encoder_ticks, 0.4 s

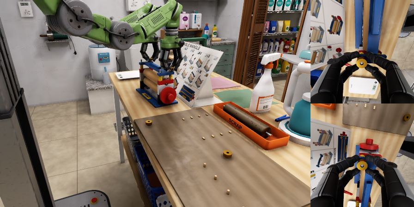R joints -23 33 24 55 58 -146 -108, 590 14 192, 0 0 -100, -99 -15 0, 13, tips 19 -14 147, 18 14 146, -18 15 146, -18 -15 147. L joints 8 17 40 58 115 154 110, 579 262 189, 0 -1 -100, -100 -4 0, 14, tips 19 15 147, 18 -15 147, -18 -15 147, -18 15 146. Torso joints 843. Base. Camera 147 -877 443, 34 85 -40, 93 -38 -1
1790,2423,2316,2677,2710,391,819,13,19,-14,147,18,14,146,-18,15,146,-18,-15,147,2133,2237,2507,2710,3357,3802,3295,14,19,15,147,18,-15,147,-18,-15,147,-18,15,146,843,0,0,2048

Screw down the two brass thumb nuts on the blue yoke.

1790,2458,2239,2738,2746,346,269,4,19,-9,147,18,9,146,-18,10,146,-18,-10,147,2134,2263,2446,2767,3302,3866,3829,4,19,9,147,18,-10,147,-18,-14,147,-18,10,146,839,0,0,2048
